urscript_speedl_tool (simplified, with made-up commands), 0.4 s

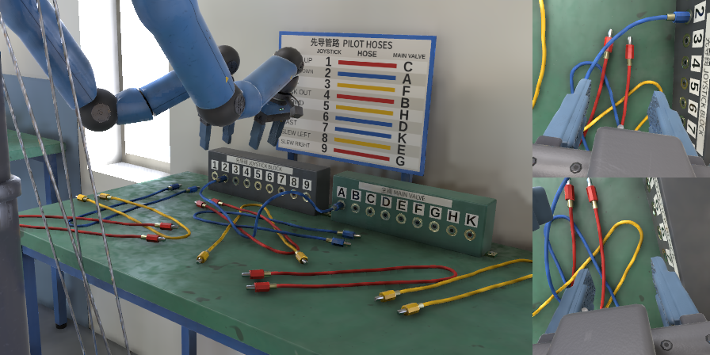R 0 297 1533, -25 94 23, 69 0 72, 60. L -125 295 1523, -12 94 32, 77 -12 63, 60. Base. Camera 495, 1 25 97, 100 -2 0

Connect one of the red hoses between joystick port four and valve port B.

right: speedl(in_tool([-0.005, 0.001, 0.014, 0.00, 0.00, 0.00]), a=5)
right: rq_move(93)
left: speedl(in_tool([-0.005, -0.001, 0.014, 0.00, 0.00, 0.00]), a=5)
left: rq_move(92)
set_base([0.000, 0.001, 0.001])
